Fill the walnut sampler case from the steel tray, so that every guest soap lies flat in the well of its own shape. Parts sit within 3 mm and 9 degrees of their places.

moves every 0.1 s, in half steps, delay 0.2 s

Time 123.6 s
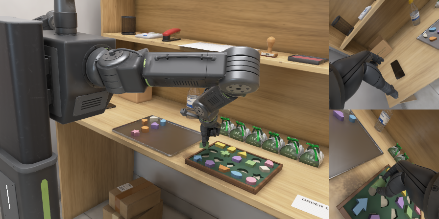C519 R548619507499600498533502594012t512520604i513553606m506537556r492535549l482534545e544535422 L402565606500600499434500425081t513510603i518411604m503410605r489410602l476412586e327552556

R576506439502444499500e484532456
R569508440502446499500e488528470
R556510450503456498500e494524485
R539514464504466500500e498520497 Le504504502
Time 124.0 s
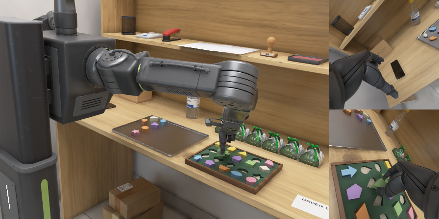C519 R561620496499600498503502600012t512520604i513553606m506537556r492535549l482534545e540540413 L402565606500600499434499425081t513510603i518411604m503410605r489410602l476412586e327552556

R521512481
hold
Rt502509499r500501499
hold
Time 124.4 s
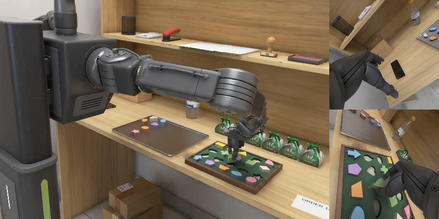C519 R566622492499600500488500599012t512520604i513553606m506537556r492535549l482534545e540542412 L402565606500600499434499425081t513510603i518411604m503410605r489410602l476412586e327553556

R499498498499500498500
hold
hold
hold
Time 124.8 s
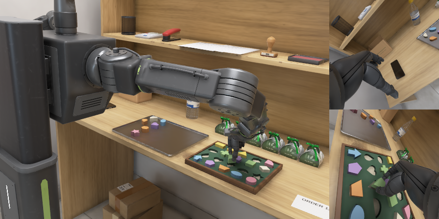C519 R566622492500600500488500599012t513520605i513553606m506537556r492535549l482534545e540542412 L402565606500600499434499425081t513510603i518411604m503410605r489410602l476412586e327553556

R498504501500496500500
R498510501497494499500
R499516503
R500520500
R500522500e502510508
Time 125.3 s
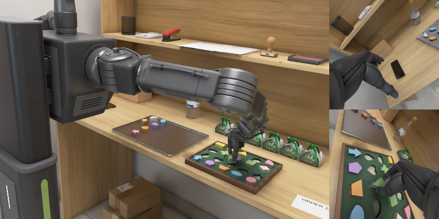C519 R566623492500600499486501599012t513520605i513553606m506537556r492535549l482534545e540543414 L402565606500600499434499425081t513510603i518411604m503410605r489410602l476412586e327553556

R497522499t499508498i501491498e503514505 Le500496500
hold
R499506498
R499502498
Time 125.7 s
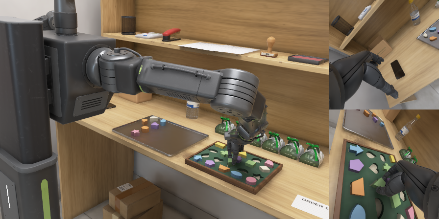C519 R566627492500600498485502599012t512521605i513554606m506537556r492535549l482534545e541544415 L402565606500600499434499425081t513510603i518411604m503410605r489410602l476412586e327552556

hold
hold
hold
hold
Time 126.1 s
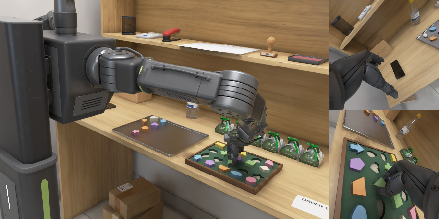C519 R566627492500600499486501599012t512521605i513554606m506537555r492535549l482534545e541545415 L402565606500600499434499425081t513510603i518411604m503410605r489410602l476412586e327552556

hold
R497498499
hold
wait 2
R499500498t501506499i501493498
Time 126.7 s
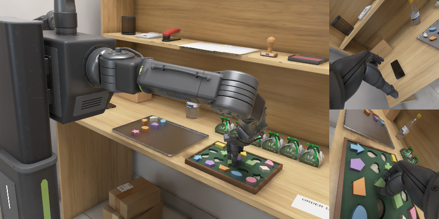C519 R566627492500600499486502599012t512521605i513554606m506537555r492535549l482534545e541544415 L402565606500600499434499425081t513510603i518411604m503410605r489410602l476412586e327552556

R499502498t500502500i500498500
Rt500499500i500501500
Rt500499500i500501500
Rt500498500i500502500
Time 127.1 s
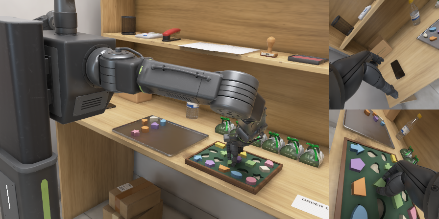C519 R566628492500600499485501599014t512519605i512554606m506537555r492535549l482534545e541545415 L402565606500600499434499425081t513510603i518411604m503410605r489410602l476412586e327552556

R499498498t500498500i500503500
R499486498501500502500t500495499i500508499m500500501r500500501l500500501
R497472499503500501500t500494500i500513499m500500502r500498503l500499503
R490462506t500497500i500508499m499500505r500498503l500499503
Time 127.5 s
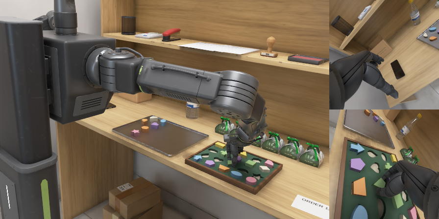C519 R566627492500600499486501599020t512515604i513560606m506537556r492535549l482534545e541545415 L402565606500600499434499425081t513510603i518411604m503410605r489410602l476412586e327552556

R475458517t501500500i500502500r500498503l500499503
R446466535m500500504r500500502
R418474554t500501500r500500502
R391484571l501500501
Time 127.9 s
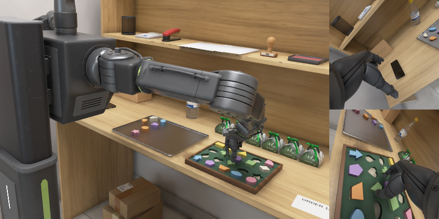C519 R561621496500600500486500599024t513514604i513565605m505537561r492533553l482533549e540543413 L402565606500600499434499425081t513510603i518411604m503410605r489410602l476412586e327552556

R376488582r500500502
R367490585l500500501
R363494587
R363496587
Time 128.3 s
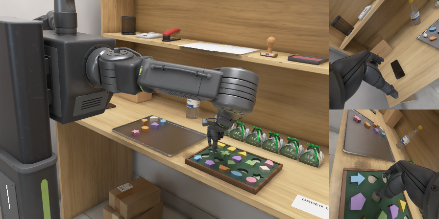C519 R544619507501600499485501599024t512514605i513564605m506537562r492533555l482533550e543542419 L402565606500600499434499425081t513510603i518411604m503410605r489410602l476412586e327552556

R363498587
R365500586
R366502588
R366504588
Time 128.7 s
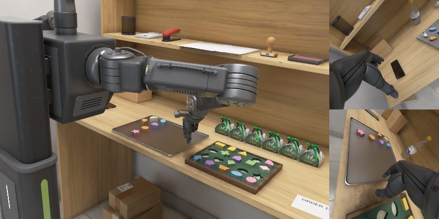C519 R522619522500600499485501599024t512514605i513564605m506537562r492533555l482533550e547544435 L402565606500600499434499425081t513510603i518411604m503410605r489410602l476412586e327552556

R366506588e493546642
R366508588e479546650
R368510587
R373512584
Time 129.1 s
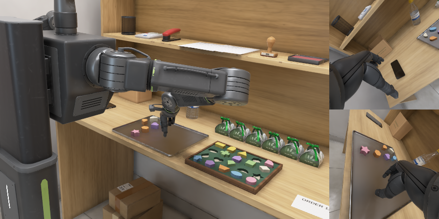C519 R500620537500600499485501599024t512514605i513564605m506537562r492533555l482533550e547551458 L402565606500600499434499425081t513510603i518411604m503410605r489410602l476412586e327552556

R384514575
R412518555
R440520536e464528562
R470516517
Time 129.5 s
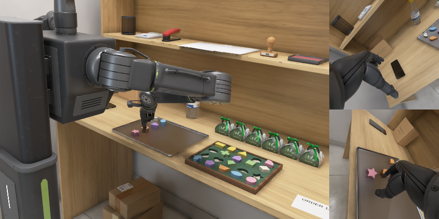C519 R480622550500600499485501599024t512514605i513564605m506537562r492533555l482533550e540559479 L402565606500600499434499425081t513510603i518411604m503410605r489410602l476412586e327552556

hold
hold
hold
hold
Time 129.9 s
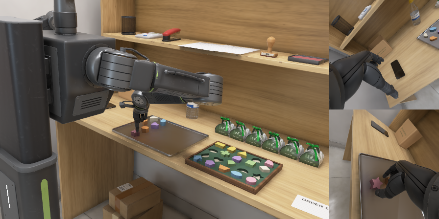C519 R476624553500600500486500599024t512514605i513564605m506537562r492533555l482533550e537561483 L402565606500600499434499425081t513510603i518411604m503410605r489410602l476412586e327552556

hold
hold
R503500498
hold
R502500496500502500500
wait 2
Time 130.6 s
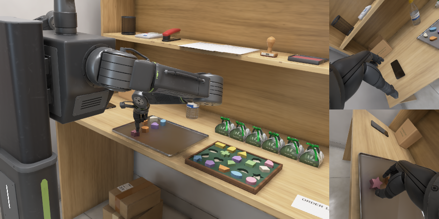C519 R477625553500600500486500599024t512514605i513564605m506537562r492533555l482533550e537561483 L402565606500600499434499425081t513510603i518411604m503410605r489410602l476412586e327552556

hold
R500512500t500503500i500497500
R500522500t500505500i500495500
R500526500t500505500i500495500
R499518498t500505500i500495500
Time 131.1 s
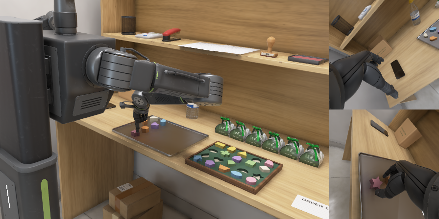C519 R477626553500600500486500599020t512517605i513562605m506537562r492533555l482533550e537562483 L402565606500600499434499425081t513510603i518411604m503410605r489410602l476412586e327552556

Rt500505500i500495500
Rt500505500i500494500
R501500497t500505500i500494500
R501500497t500502500i500496500
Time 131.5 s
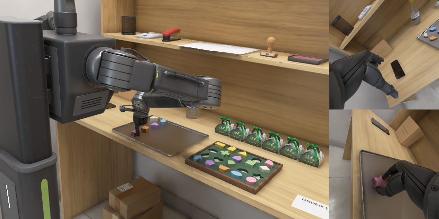C519 R477629553500600500486500599012t513522605i513556606m506537562r492533555l482533550e536564483 L402565606500600499434499425081t513510603i518411604m503410605r489410602l476412586e327552556

Rt501504499i501495499
R501498497t500507498i501493498m500500497r500500498l501500498
R501484497
R502468496t500509498i501491498r500500497l501500498
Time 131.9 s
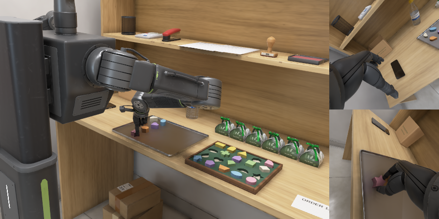C519 R477629553500600500486500599010t513523605i513554606m506537562r492533555l482533550e536564483 L402565606500600499434499425081t513510603i518411604m503410605r489410602l476412586e327552556

R508456491500502500500t501509498m500500497l500500498
R521454481500506500500r500500498l500500498
R552460461500516500500m500500497r500500498l500500498e533470449
R581470440500524500500e541472419
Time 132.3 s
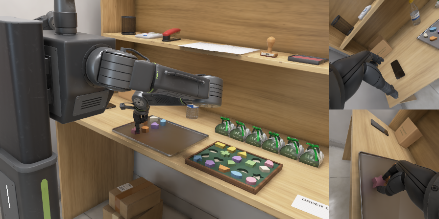C519 R478623552500600500487500599009t512524605i513553606m506537557r492533552l482533547e538561482 L402565606500600499434499425081t513510603i518411604m503410605r489410602l476412586e327552556

R607480421500532500500e548474386
R622486410500536500500m500500499r499501499l500501499e541478366
R629490404500540500500e532480353
R631494403500542500500e521476350
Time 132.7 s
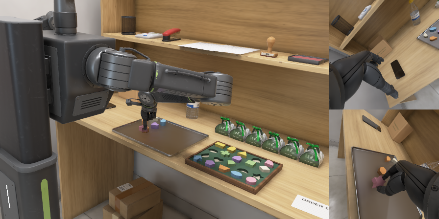C519 R493619541500600500503500600009t512524605i513553606m506537555r492533550l482533545e545557465 L402565606500600499434499425081t513510603i518411604m503410605r489410602l476412586e327552556

R631496403499542498500
R631496403499542498500
R631496403497540499500r500501499
R632498400498540501500
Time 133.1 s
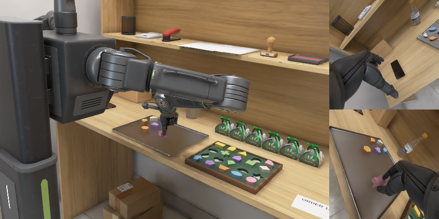C519 R512618527500600501523500597009t512524605i513553606m506537555r491534550l482534545e547553441 L402565606500600499434499425081t513510603i518411604m503410605r489410602l476412586e327552556

R632500400500540500500
R631500403500542500500
R631502403499542498500
R629502404499540498500
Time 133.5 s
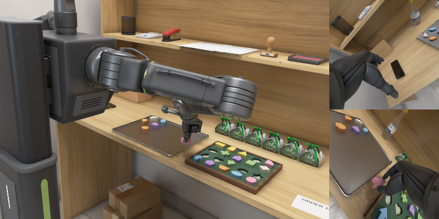C519 R533618511499600500545500589009t512524605i513553606m506537555r492535549l482534545e542549419 L402565606500600499434499425081t513510603i518411604m503410605r489410602l476412586e327552556

R631504403499540498500
R631504403499540498500
R631506403499540498500
R628508405499540498500
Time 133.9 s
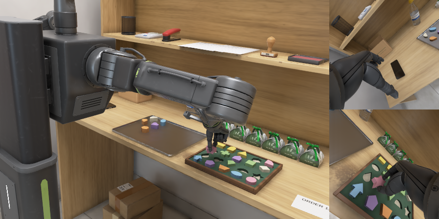C519 R555618495499600500564500577009t512524605i513553606m506537555r492535549l482534545e536546406 L402565606500600499434499425081t513510603i518411604m503410605r489410602l476412586e327552556

R623508409499538498500
R611510416500536500500
R585514436499528498500
R558514456499520498500
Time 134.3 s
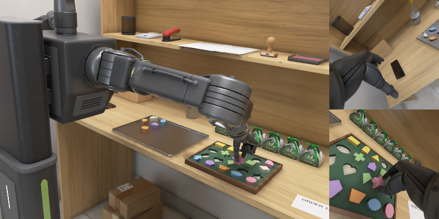C519 R578620478499600500581501559009t512524605i513553606m506537555r492535549l482534545e533544401 L402565606500600499434499425081t513510603i518411604m503410605r489410602l476412586e327552556

R529510479
hold
R501502497
hold
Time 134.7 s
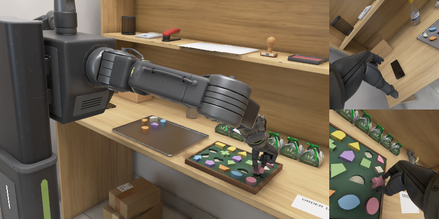C519 R585622472499600500586501552009t512524605i513553606m506537555r492535549l482534545e533544401 L402565606500600499434499425081t513510603i518411604m503410605r489410602l476412586e327552556

hold
hold
hold
hold
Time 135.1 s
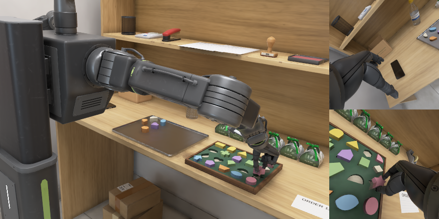C519 R585622472500600500586500552009t512524605i513553606m506537555r492535549l482534545e533544402 L402565606500600499434499425081t513510603i518411604m503410605r489410602l476412586e327552556

R497498499
R496498500
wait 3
R499504498504500500500
R499508498506500499500
R498514497
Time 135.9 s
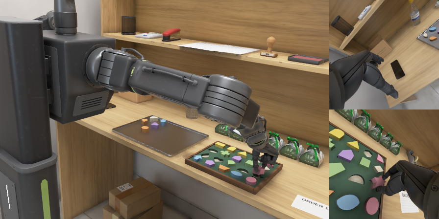C519 R585622473500600500586500552009t512524605i513553606m506537555r492535549l482534545e533544401 L402565606500600499434499425081t513510603i518411604m503410605r489410602l476412586e327552556

R498518497
R499522498
R499522498
R499516498
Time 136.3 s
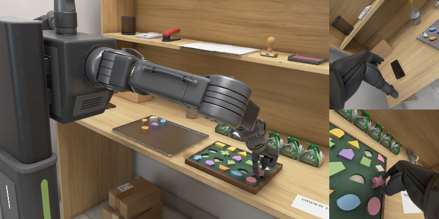C519 R585625472500600502586499552009t512524605i513553606m506537555r492535549l482534545e533545402 L402565606500600499434499425081t513510603i518411604m503410605r489410602l476412586e327552556

hold
R500500500502500499500
hold
hold
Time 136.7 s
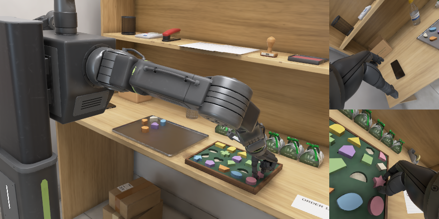C519 R585627472500600502586499552009t512524605i513553606m506537555r492535549l482534545e534545403 L402565606500600499434499425081t513510603i518411604m503410605r489410602l476412586e327552556

hold
R499500498t501504499i501496499
Rt500501500i500499500
Rt500499500i500501500
R497500499t500498500i500502500
Rt500498500i500502500
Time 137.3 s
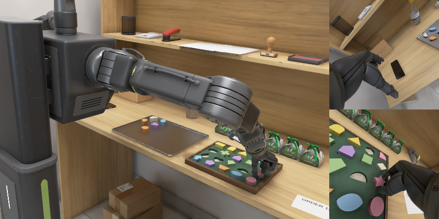C519 R585627472501600503586498551010t513523605i513554606m506537555r492535549l482534545e534545403 L402565606500600499434499425081t513510603i518411604m503410605r489410602l476412586e327552556

R497498499t500497500i500503500
R499486498497500502500t500493499i500508499m500500502r500500502l500500501
R498472501494502501500t500490500i500510499m500501503r500498503l500498502
R492460509t500494500m500500505r500498503l501498503
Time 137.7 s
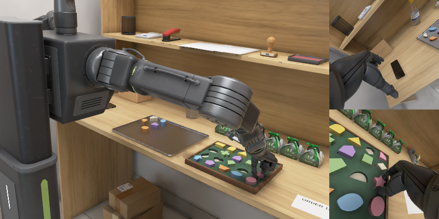C519 R585628473501600503586498551015t512520605i513557606m506537555r492535549l482534545e533545403 L402565606500600499434499425081t513510603i518411604m503410605r489410602l476412586e327552556

R482460524496504500500t500497500m499500505r500499503
R461466552498506501500i500501500m499499504
R439476583500510500500l500500501
R420484610500512500500r500500501l500500501
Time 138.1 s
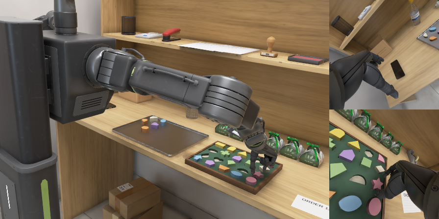C519 R584622475500600500587500550026t512513605i513566605m505537561r492533553l482532548e534545403 L402565606500600499434499425081t513510603i518411604m503410605r489410602l476412586e327552556

R410488625500516500500r500500501
R405492632500516500500
R401494634500516500500r500501501l500501501e549530624
R400496635500516500500
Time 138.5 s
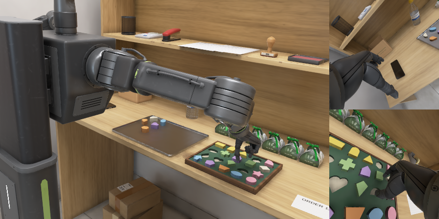C519 R571619492500600500590500544026t512512604i513566605m505536562r492533554l482532549e540549414 L402565606500600499434499425081t513510603i518411604m503410605r489410602l476412586e327552556

R400496635500516500500r500501501
R401498637500518500500e526512671
R400500635500516500500e514472695
R401500634502516499500e496436712
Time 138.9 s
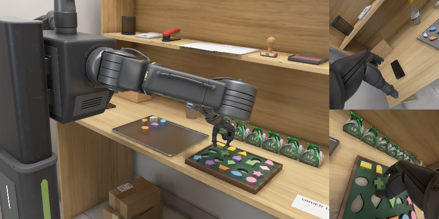C519 R553619518499600500594501533026t512512604i513566605m505536562r492534555l482533550e547554438 L402565606500600499434499425081t513510603i518411604m503410605r489410602l476412586e327552556

R405498632501516497500e473426711
R407500631499518498500e448434704
R403500633500518500500e421444697
R401504634500516500500e397452687
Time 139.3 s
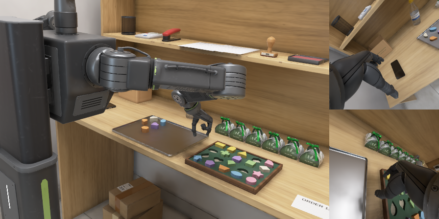C519 R539619538500600500597500526026t512512604i513566605m505536562r492534555l482533550e545544472 L402565606500600499434499425081t513510603i518411604m503410605r489410602l476412586e327552556

R401504634502516499500e382466668
R401506634502516499500e372488646
R401504634502516499500e372528623
R405508628503514501500
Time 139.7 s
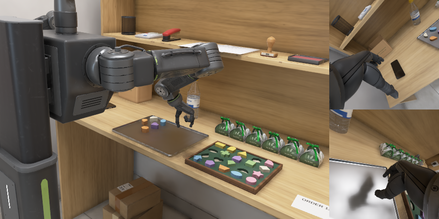C519 R524621560500600499599500516026t512512604i513566605m505536562r492534555l482533550e527538501 L402565606500600499434499425081t513510603i518411604m503410605r489410602l476412586e327552556

R413514614501514502500
R434518586
R455518555502506499500e414542539
R478514526
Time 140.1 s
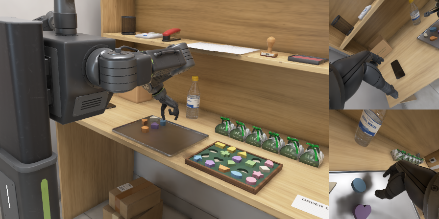C519 R508623583499600499600501506026t512512604i513566605m505536562r492534555l482533550e507547517 L402565606500600499434499425081t513510603i518411604m503410605r489410602l476412586e327553556

hold
hold
R501500497501500502500
hold
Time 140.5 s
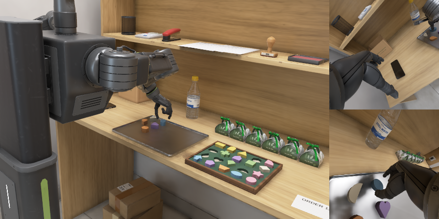C519 R505624587500600500600500505026t512512604i513566605m505536562r492534555l482533550e501549519 L402565606500600499434499425081t513510603i518411604m503410605r489410602l476412586e327552556

hold
R498512497t500505500i500495500
R498522497e493530499
R498526497t500505500i500495500
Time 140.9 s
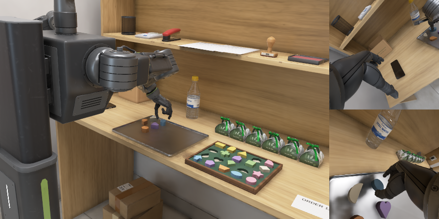C519 R505625587500600500600500505025t512513604i513565605m505536562r492534555l482533550e501550519 L402565606500600499434499425081t513510603i518411604m503410605r489410602l476412586e327552556

R501518497t500504500i500495500
Rt500504500i500495500
Rt500504500i500495500
Rt500504500i500495500
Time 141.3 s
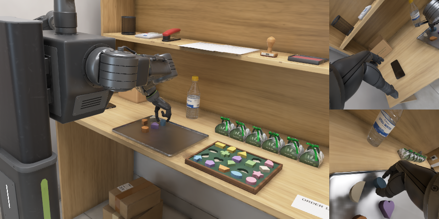C519 R505628587500600500600500505017t513519605i513560605m505536562r492534555l482533550e500554519 L402565606500600499434499425081t513510603i518411604m503410605r489410602l476412586e327552556

Rt500505500i500495500
Rt500503499i500497499
R501496497t501506498i501493498m500500498r500500498l500500498
R501484497m500500497
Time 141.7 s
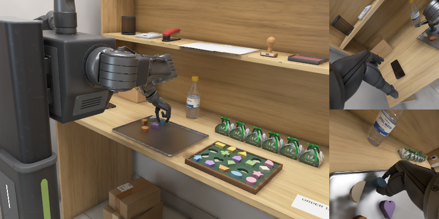C519 R505629587500600500600500505013t513521605i513557606m505536562r492534555l482533550e500554519 L402565606500600499434499425081t513510603i518411604m503410605r489410602l476412586e327552556

R502468496t501508498i501492498r500500498l501500498e505470502
R506456487500496500500t500508499m500500497r500500498l501501498
R517452474500490500500r500500498
R539458443500478500500m500500497r500500498l500500498
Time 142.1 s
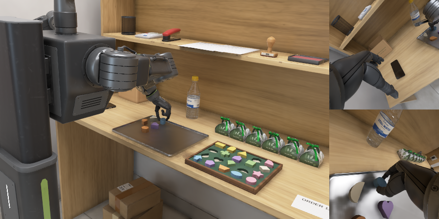C519 R505625587500600500600500505012t513522604i513556605m505536559r492534553l482533547e502550519 L402565606500600499434499425081t513510603i518411604m503410605r489410602l476412586e327552556

R563466416500466500500
R583476386500454500500r500500498l500500498e633424406
R593482369498446501500m500501499r500501498l500501499e635432382
R597488360498442501500
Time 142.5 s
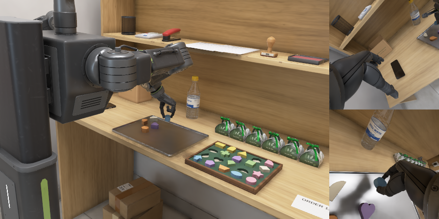C519 R513619576501600501598499521012t512522605i513556605m505536556r492534551l482533545e518539509 L402565606500600499434499425081t513510603i518411604m503410605r489410602l476412586e327552556

R596492358498442501500e622472341
R595496359498442501500e615506313
R596500361499442503500e599532290
R597504360499442503500e573548277
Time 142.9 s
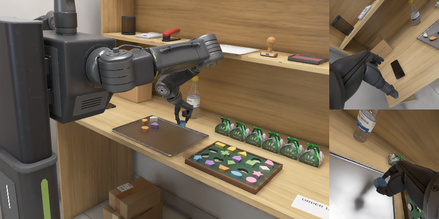C519 R529617554500600500586499552012t512522605i513556605m505537555r492535549l482534545e539533484 L402565606500600499434499425081t513510603i518411604m503410605r489410602l476412586e327552556

R597506362498442501500e544546277 Le501498502
R592510367500444500500e517540295
R585512378500450500500e496528323
R566518405502462499500e488518373
